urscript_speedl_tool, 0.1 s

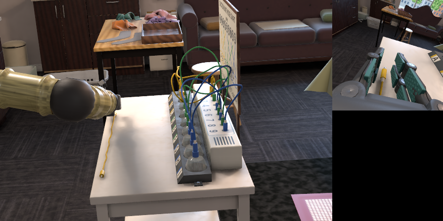R -245 656 1981, -2 33 95, 100 0 2, 28. Base. Camera 1515, -2 33 94, 100 6 0

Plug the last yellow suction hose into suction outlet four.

speedl(in_tool([-0.065, 0.003, 0.026, 0.00, 0.00, 0.00]), a=5)
rq_move(201)
set_base([0.000, 0.000, 0.00])
